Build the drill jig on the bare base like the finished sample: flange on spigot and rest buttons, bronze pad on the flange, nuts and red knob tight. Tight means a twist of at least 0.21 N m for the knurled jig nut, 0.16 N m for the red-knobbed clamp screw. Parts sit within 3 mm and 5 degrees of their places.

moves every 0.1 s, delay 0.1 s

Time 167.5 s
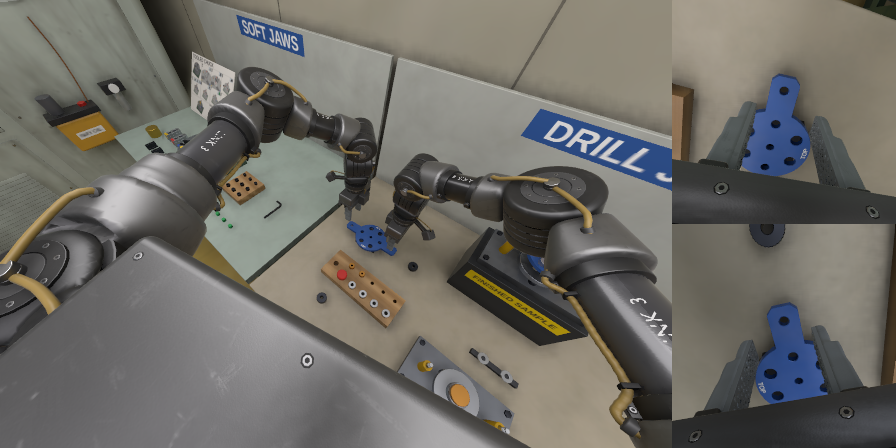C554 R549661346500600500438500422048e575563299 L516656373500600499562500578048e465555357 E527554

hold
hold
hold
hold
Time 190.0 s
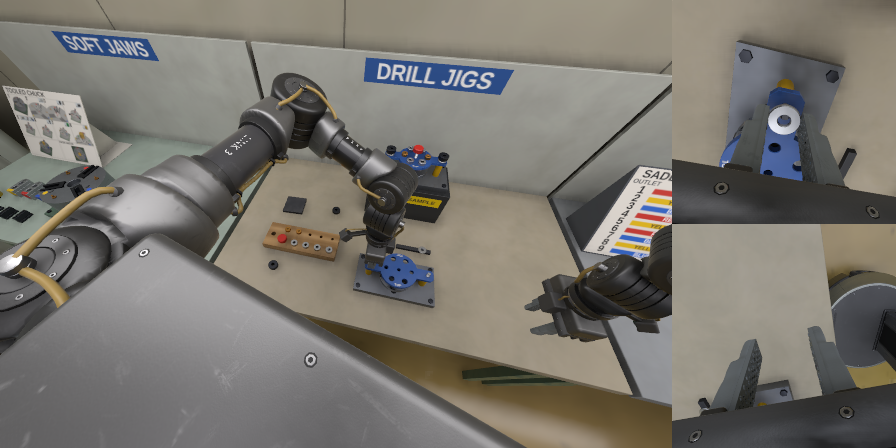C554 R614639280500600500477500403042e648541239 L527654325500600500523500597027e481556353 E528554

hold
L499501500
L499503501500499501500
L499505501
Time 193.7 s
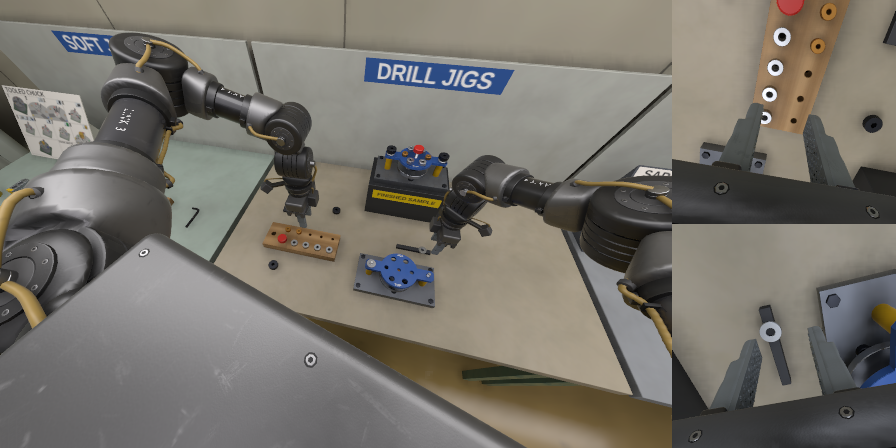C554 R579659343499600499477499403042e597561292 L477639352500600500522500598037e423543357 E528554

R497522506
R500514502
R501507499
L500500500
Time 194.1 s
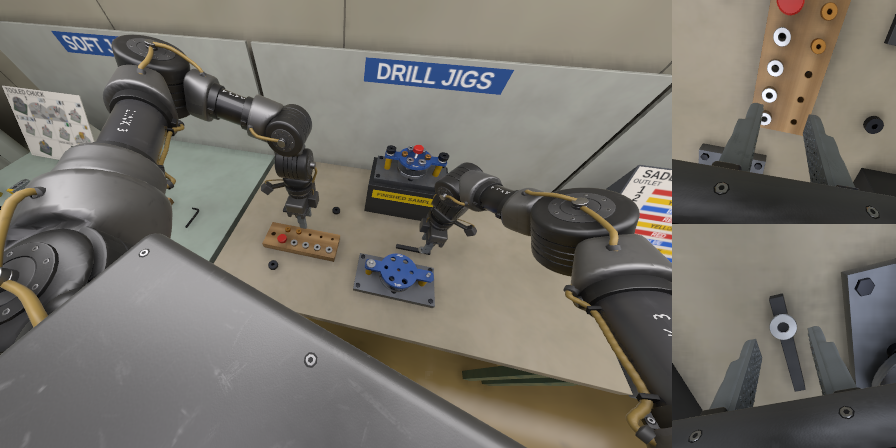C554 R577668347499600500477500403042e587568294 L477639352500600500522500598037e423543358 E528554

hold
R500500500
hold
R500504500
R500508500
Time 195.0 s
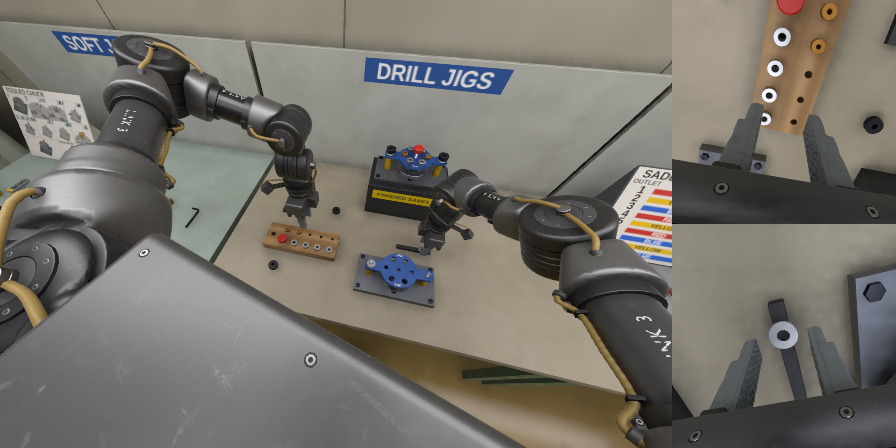C554 R577673347500600500477500403042e584572294 L477639352500600500522500598037e423543357 E528554

hold
hold
R501500500
R501500500500500499460
R501500500500500499460
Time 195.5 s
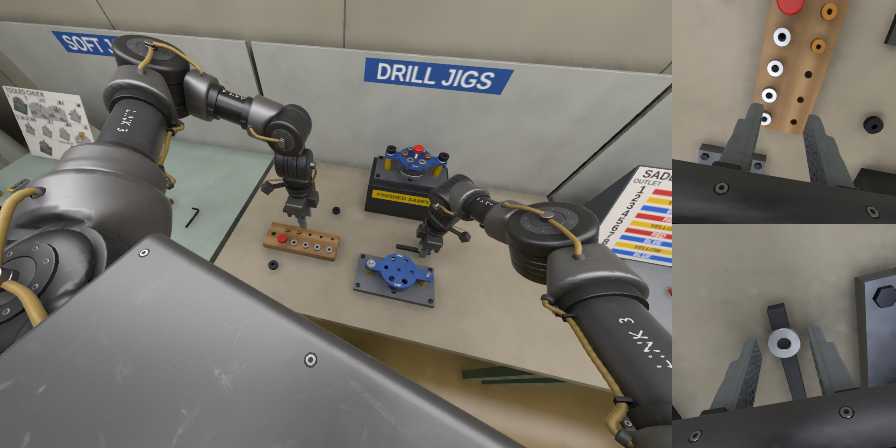C554 R577676347500600500477500403042e582575294 L477639352500600500522500598037e423543358 E528554

R500500499500500500460
R500500499
hold
R500500500
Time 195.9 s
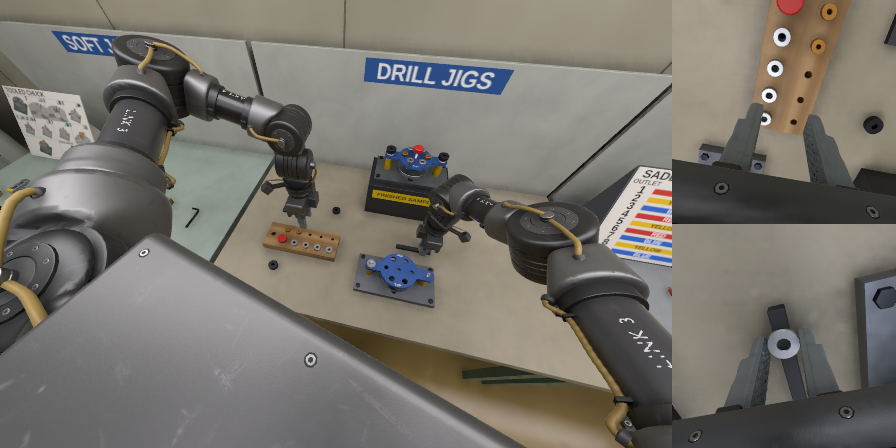C554 R577676347500600500477500403027e583575294 L477639352500600500522500598037e423543357 E528554

hold
hold
R500494500
R499487498
R499474493
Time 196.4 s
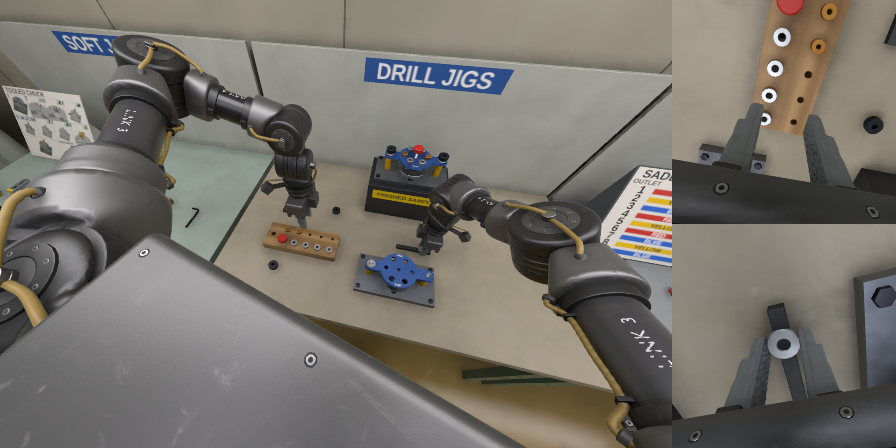C554 R577675347500600500477500403027e583575294 L477639352500600500522500598037e423543357 E528554

R496464484
R493458473e543461491
R490459462e543464488
R489461456e540468485
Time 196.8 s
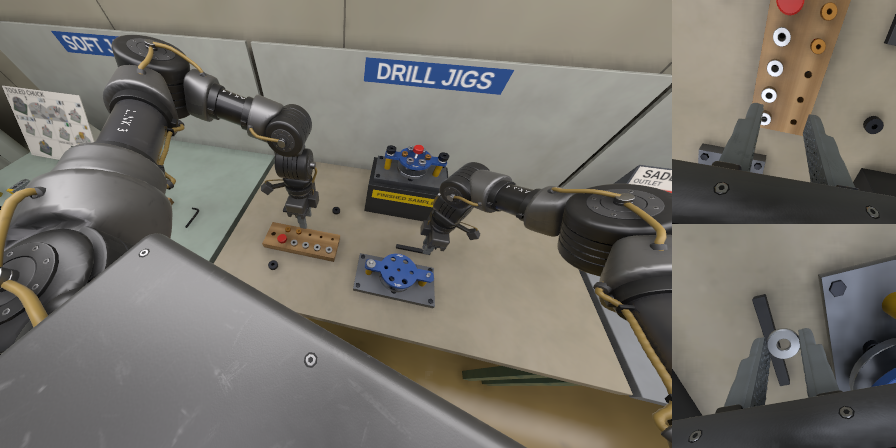C554 R575662341500600501477501403027e595564292 L477639352500600500522500598037e423543357 E528554

R488462454e534471486
R488465455
R489471457
R491493466
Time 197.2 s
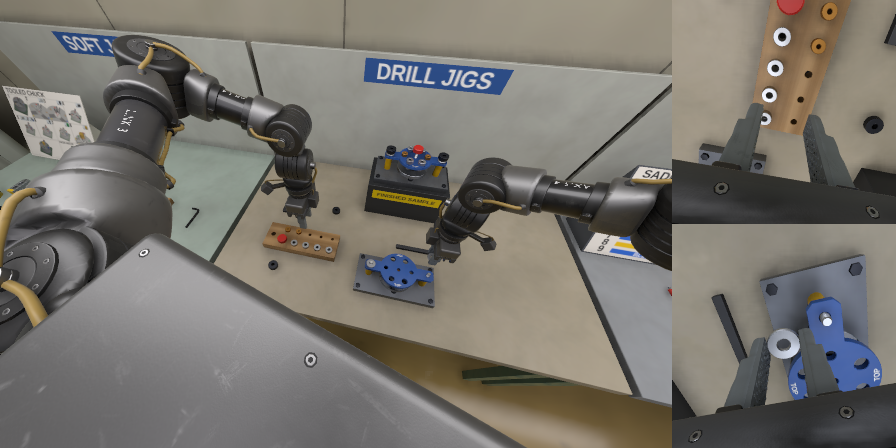C554 R571648324500600501477501403027e608552286 L477639352500600500522500598037e423543358 E528554

R494514477
R497525488
R499521496
R500512500
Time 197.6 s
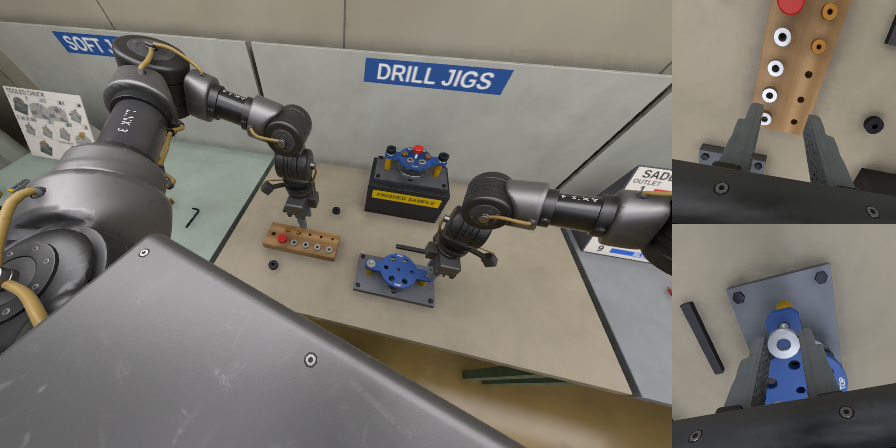C554 R569652316500600500477500403027e612554284 L477639352500600500522500598037e423543358 E528554

hold
hold
hold
hold
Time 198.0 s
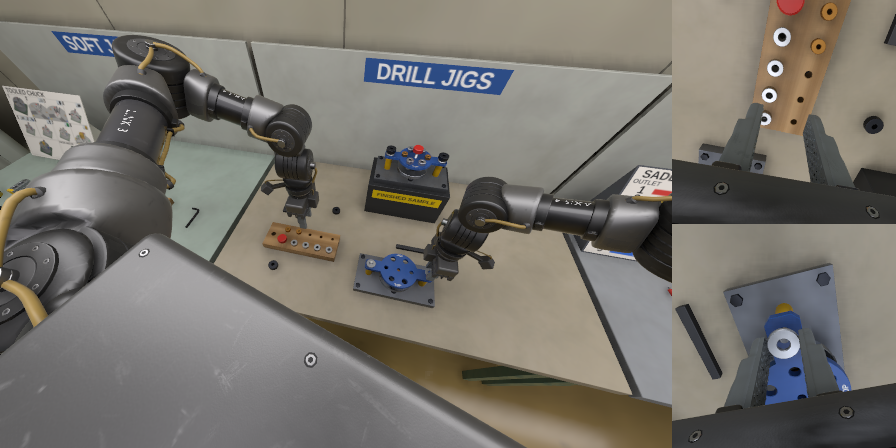C554 R569654316500600500477500403027e612556284 L477639352500600500522500598037e423543358 E528554

hold
R500502499
R500504498
R500505498
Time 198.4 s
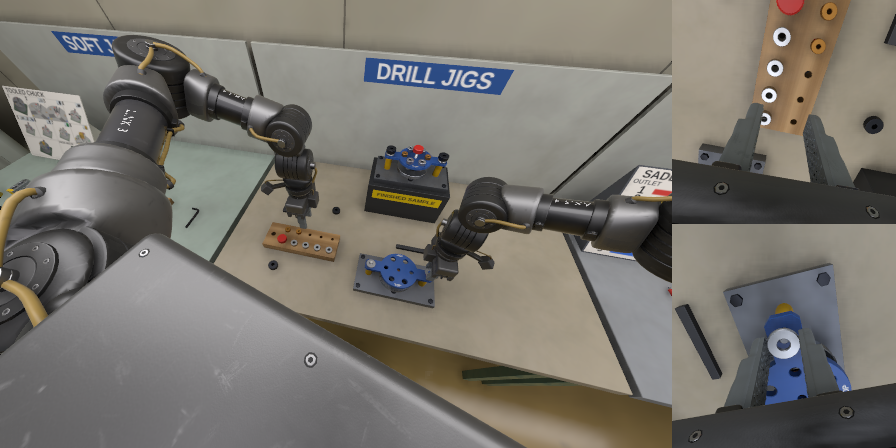C554 R569654316500600500477500403027e612557284 L477639352500600500522500598037e423543357 E528554

R501505500
R501505500
R500506500
R500506500
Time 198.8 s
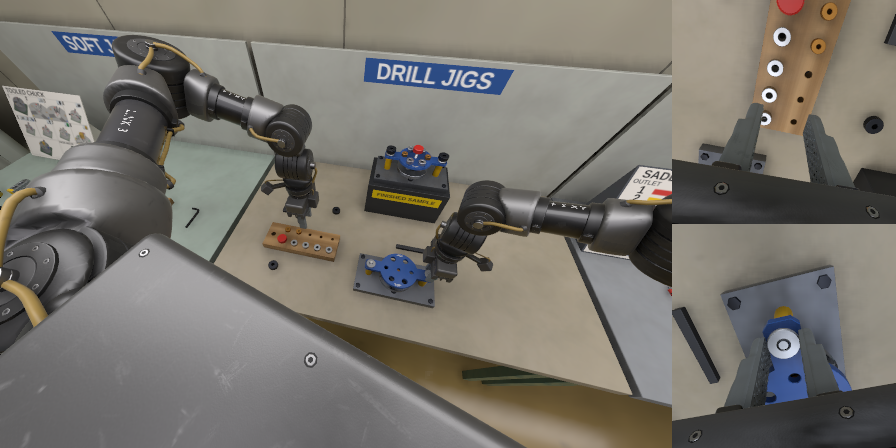C554 R569656316500600500477500403027e612558284 L477639352500600500522500598037e423543357 E528554

R500505500
R500504500
R500503500
R500502500
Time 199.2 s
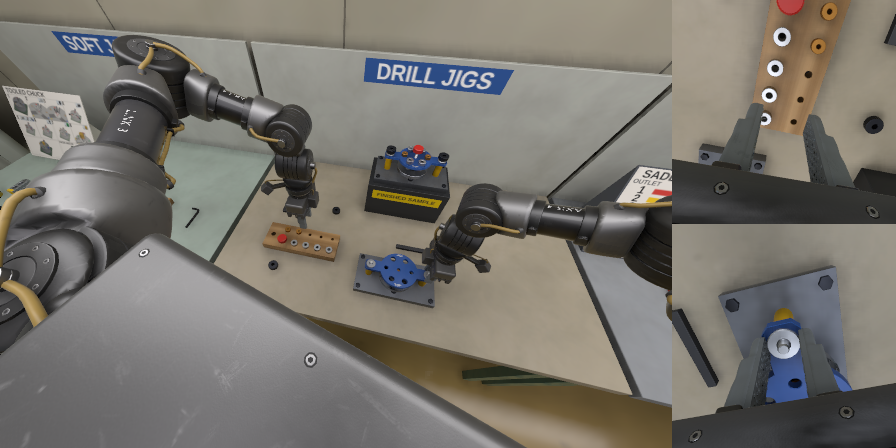C554 R569658316500600500477500403027e611560284 L477639352500600500522500598037e423543358 E528554

hold
hold
R500501499500500500510
hold
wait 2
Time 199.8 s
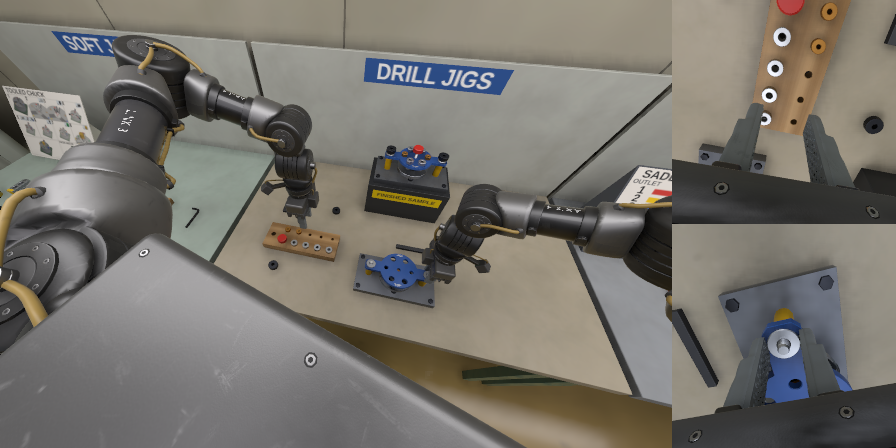C554 R569658316500600500477500403034e611560284 L477639352500600500522500598037e423543358 E528554

R500497500 L502501503500500500509
R500491500 L504503507
R505481497 L510508516
R513471491 L517514527e519504505
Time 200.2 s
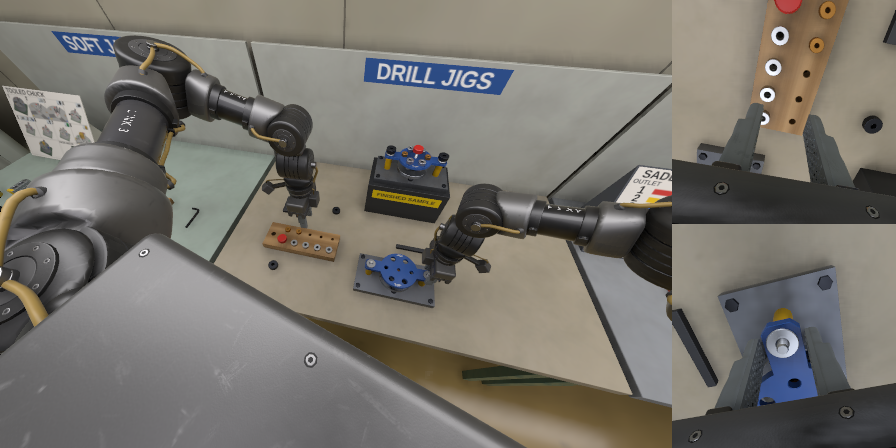C554 R569657316500600500477500403037e612559284 L478640353500600500522500598037e424543358 E528554

R524469482 L523519538
R536474473 L527522544
R543481466e541480465 L528523547
R546483465 L529523548501501500500
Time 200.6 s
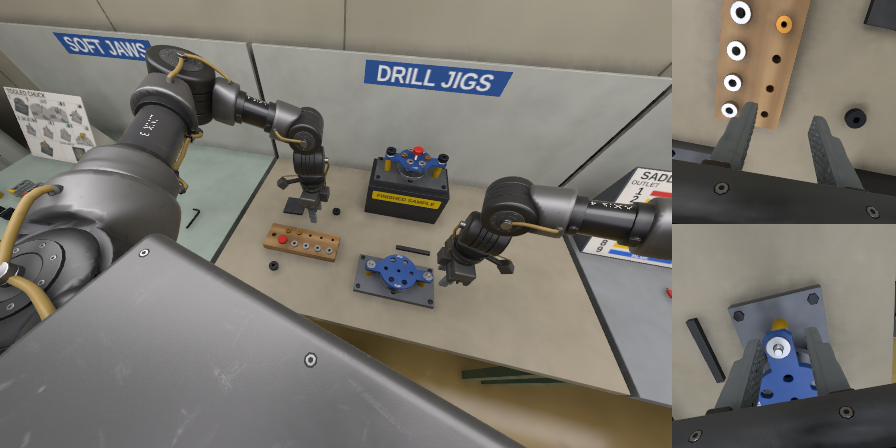C554 R577648310500600500477500403037e621552278 L485648366500600499522501598046e433548360 E528554

R546483464 L528523548
R546483464 L528524548e550519500
R546483464 L525527542e550521497
R546484464 L519530531
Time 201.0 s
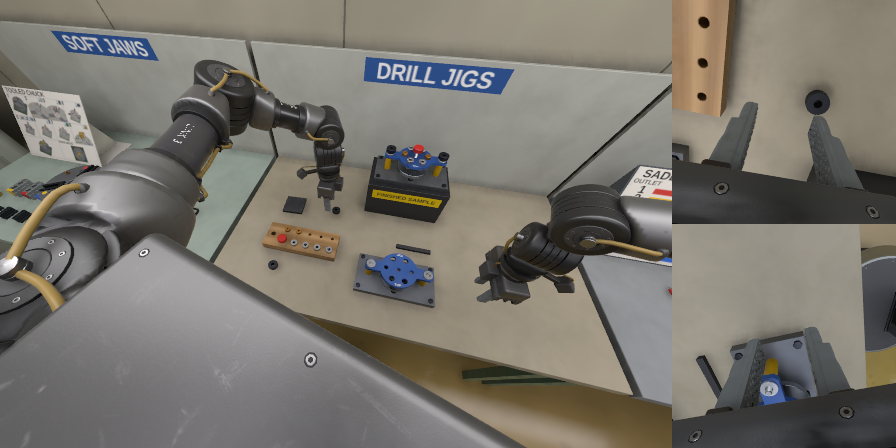C554 R594640296500600501477500403037e636545261 L496655384500600499522501597046e449554360 E528554

R544487466 L511530518
R539495469 L504526508
R529503477 L501517503
R516511487
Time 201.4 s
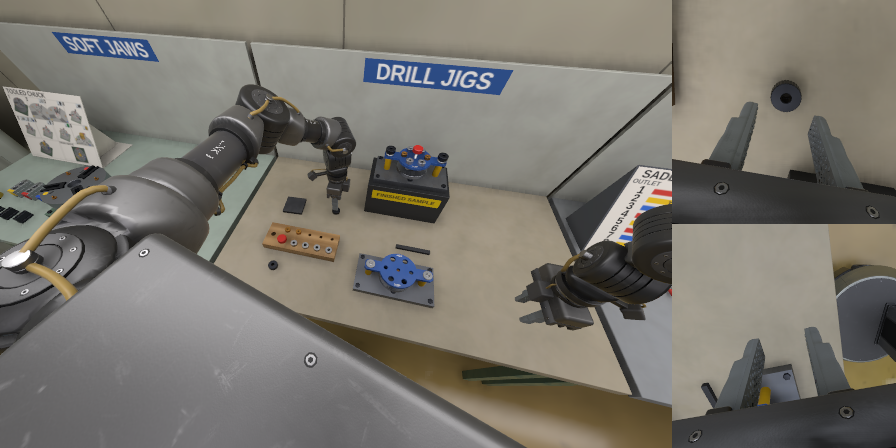C554 R610636284500600500477500403037e646542242 L501666393500600499522501597046e461563358 E528554

R506511496 L500502501501500500500
R501508499
hold
hold
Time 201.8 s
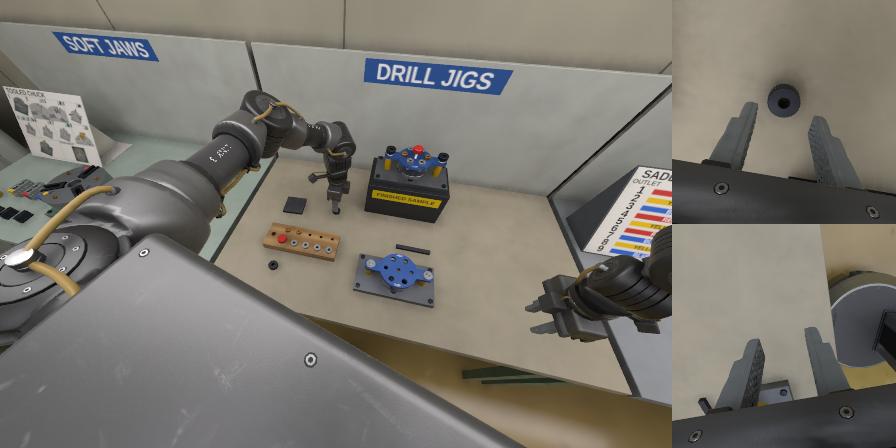C554 R615640280500600500477500403037e649545238 L501668393500600500522500597046e462565358 E528554

hold
R500499500
hold
R500499501
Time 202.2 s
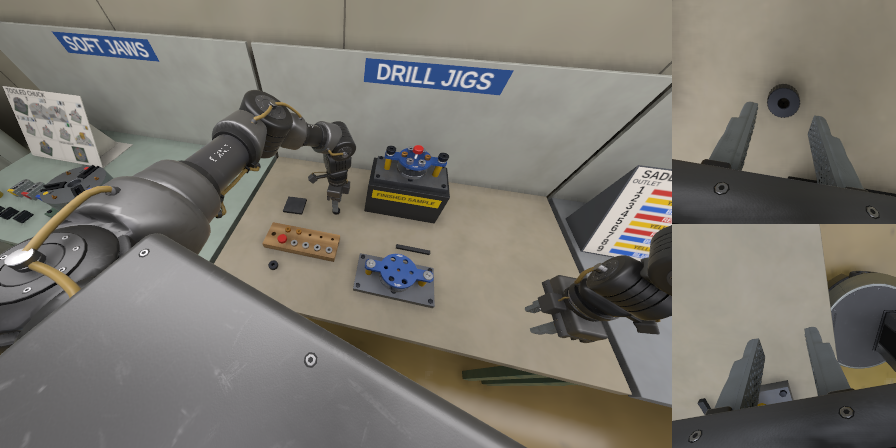C554 R615640280500600500477500403037e649545238 L501668393500600500522500597046e462565358 E528554

hold
hold
hold
L499505499
L498511499500499500500
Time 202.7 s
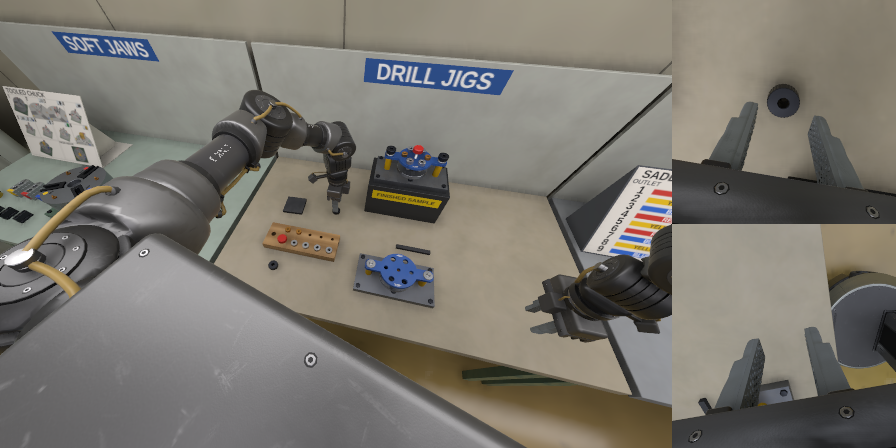C554 R615639280500600500477500403037e649544238 L501668393500600500522500597046e462565358 E528554

L498517499
L498520500
L499518499
L499515500
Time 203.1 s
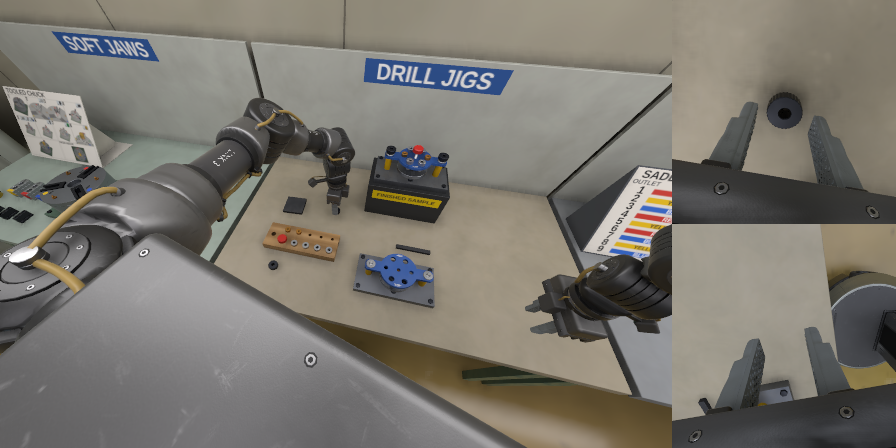C554 R615639280500600500477500403037e649544238 L501674393500600500522500598046e463569357 E528554

L500508500500500500500
hold
L500500500
L500500500500500500460
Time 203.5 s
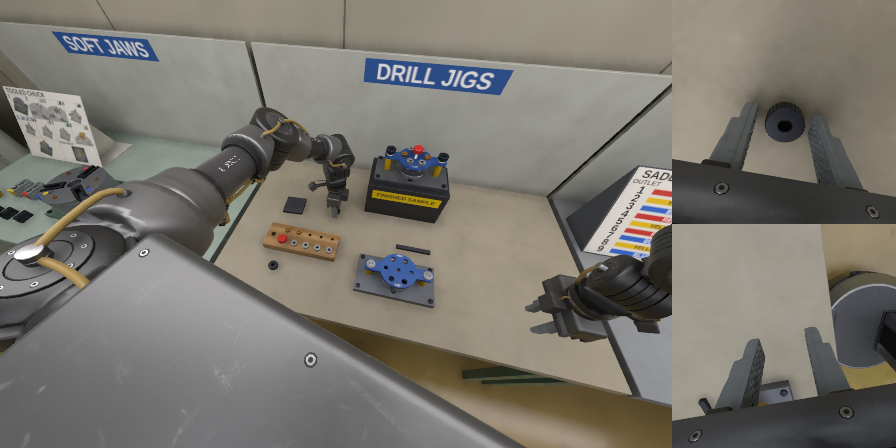C554 R615639280500600500477500403037e649544238 L501678393500600500522500598046e465572356 E528554

L500500500500500500460
L500500500500500500460
hold
L500500500500500500468
hold
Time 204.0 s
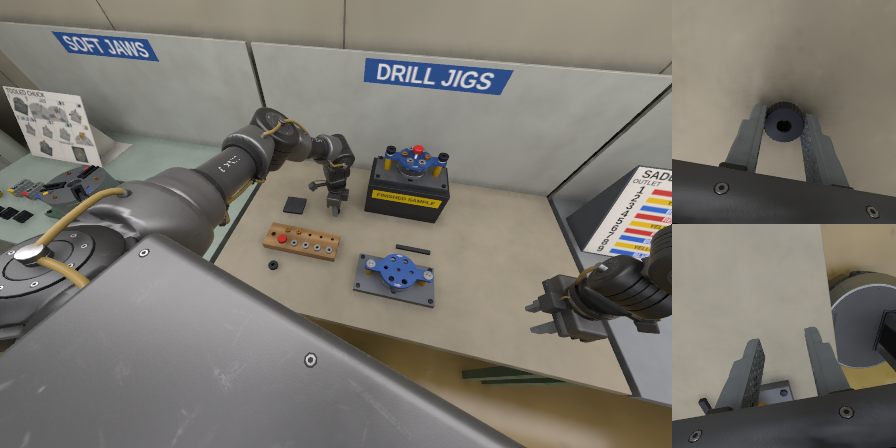C554 R615639280500600500477500403037e649544238 L501678393500600500522500598031e465572356 E528554

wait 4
L500494499
L501486498
L503472491
L507464481
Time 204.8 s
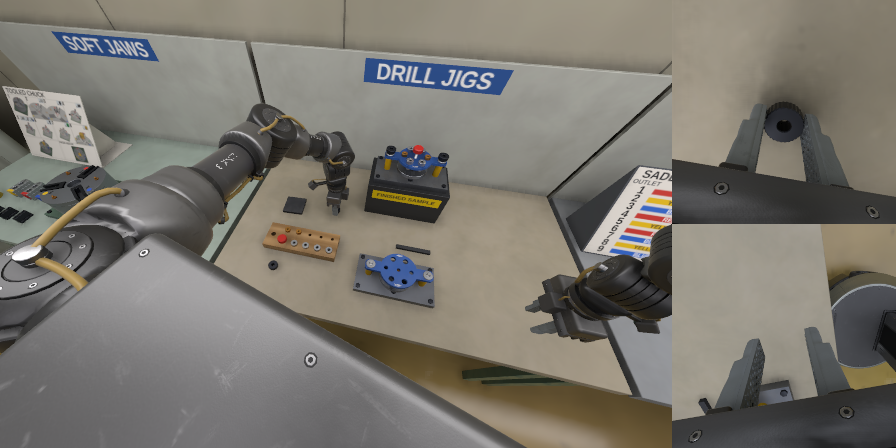C554 R615639280500600500477500403037e649544238 L501675392500600500521500598031e464570357 E528554

L512466466e485470507
L517474453
L520481445
L521484444
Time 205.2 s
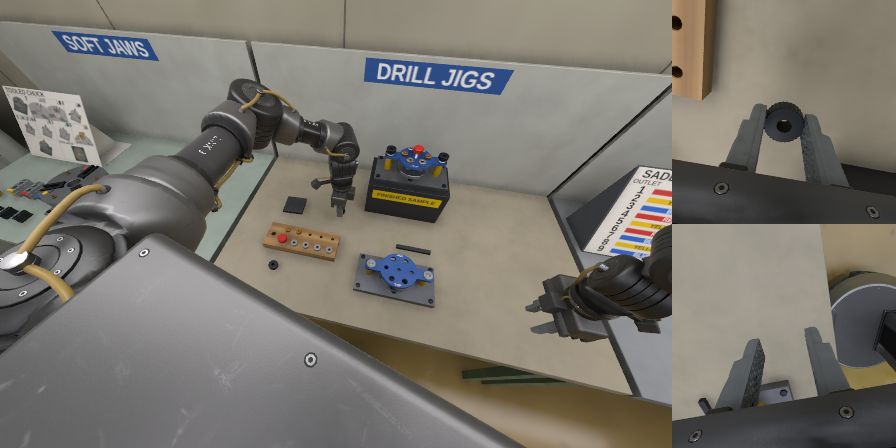C554 R615639280500600500477500403037e649544238 L506663379500600501522499598031e458560359 E528554

L522485444
L524485445
L527485447
L531485449e530493494
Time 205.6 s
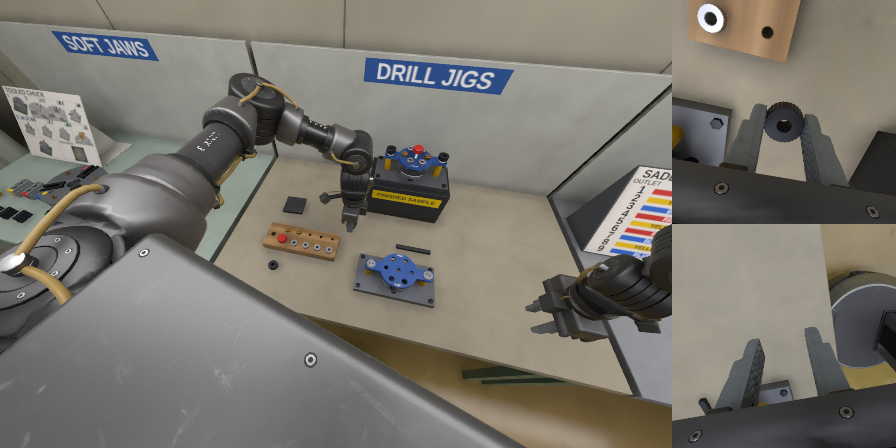C554 R615639280500600500477500403037e649544238 L514657358500600501522499598031e460558359 E528554

R500500500 L535484452e539492491
L539484455e544491488
L543485458
L545486461
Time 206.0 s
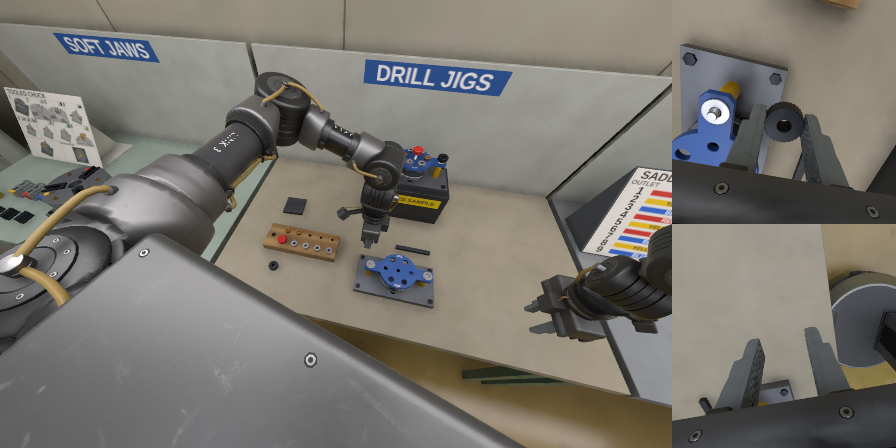C554 R615640281500600500477500403037e649545238 L528652340500600500522500598031e474556356 E528554

L548484466
L550484469e550487475
L552485471e551481471
L552486472e549484467
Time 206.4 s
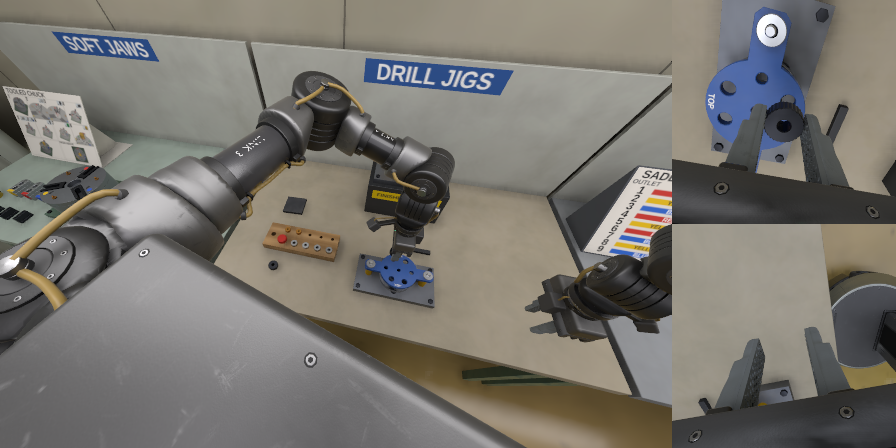C554 R615639280500600500477500403037e649544238 L546646327500600500522500598031e492553348 E528554

L552489473e546491465
L548495476
L534510483
L520524489
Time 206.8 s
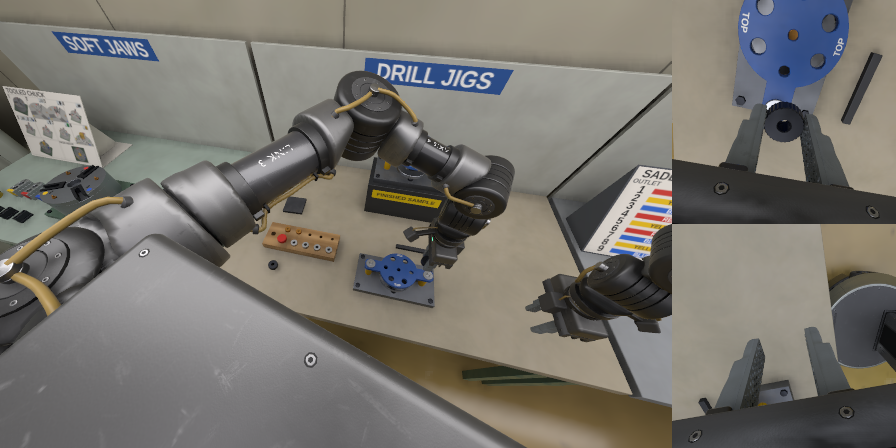C554 R614639281500600500477500403037e649544238 L565642318499600500522500598031e510548335 E528554

L508528496
L502522499
L500512501
hold
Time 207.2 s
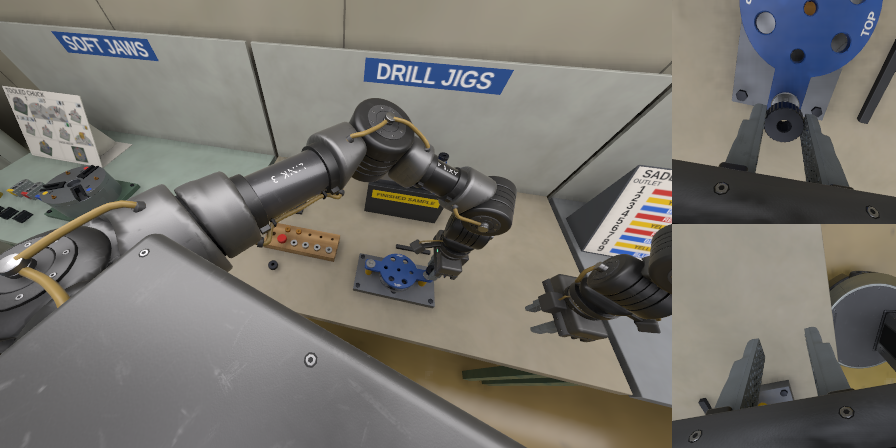C554 R615639280500600500477500403037e649544238 L569652316500600500522500598031e515555329 E528554

hold
hold
L499500500
L499502500
L499503500
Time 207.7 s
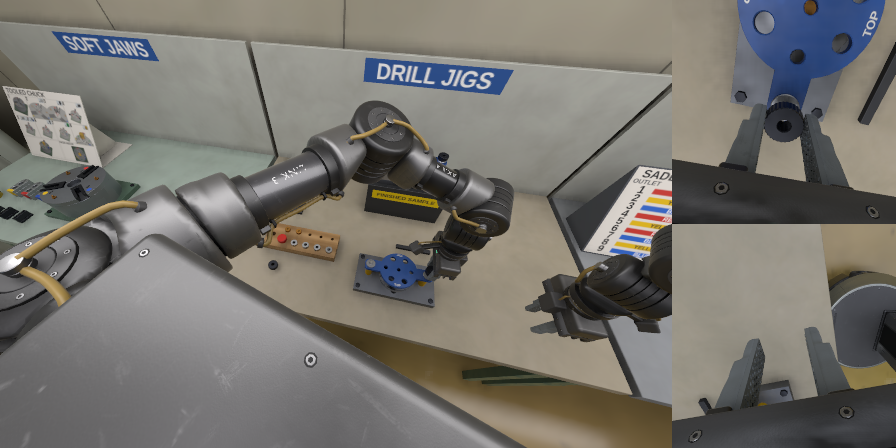C554 R615639280500600500477500403037e649544238 L569652316500600500522500598031e515556329 E528554

L499504500
L500504500
L500504500
L500503500
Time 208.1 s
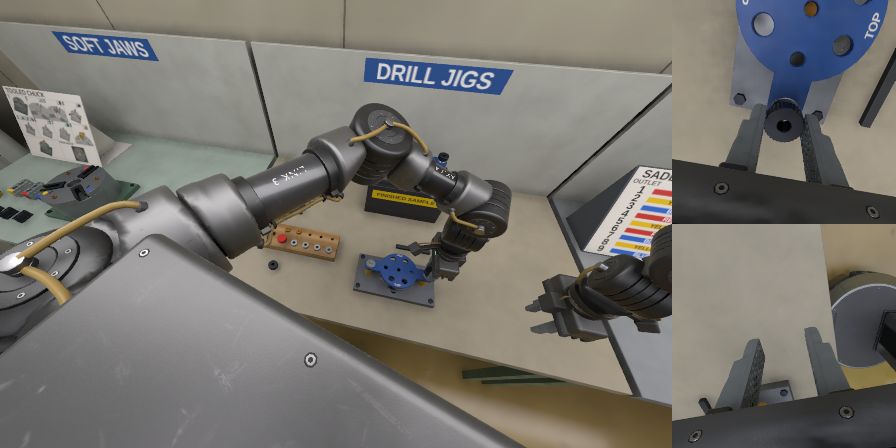C554 R615639280500600500477500403037e649544238 L568654316500600500522500598031e515557329 E528554

hold
hold
L499501499500523500500
L499501499500545500500e503488497
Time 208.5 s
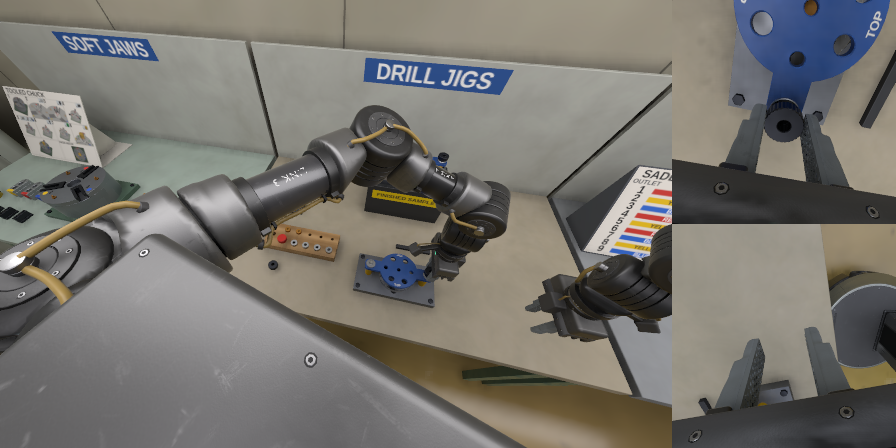C554 R615639280500600500477500403037e649544238 L568654316500600500522500598031e516558329 E528554

L499501499500560500500
L499501499500562500500e503490497
L499501499500563500500e501497499
L499501499500559500500e499501500
